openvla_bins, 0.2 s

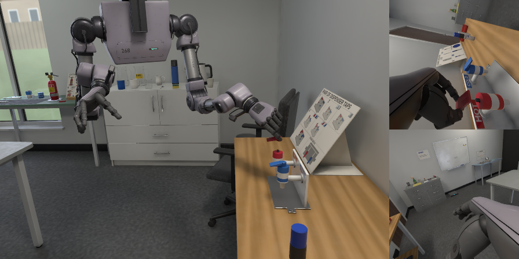R -298 -29 925, 54 78 -33, -74 26 -62, 96, tips 15 -12 123, 26 105 124, 5 106 125, -16 106 122, -40 102 103. L 298 23 1022, 72 69 8, -2 -11 99, 5, tips 14 -32 124, 22 -59 126, 5 -45 63, -12 -43 56, -28 -40 51. Base. Camera 525, -5 -95 -30

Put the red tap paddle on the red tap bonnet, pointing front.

128 128 128 128 128 128 255 128 128 128 128 128 128 128 128 128 128 128 128 128 128 128 125 141 125 128 128 128 0 128 128 128 128 128 128 128 128 128 128 128 128 128 128 128 128 128 128
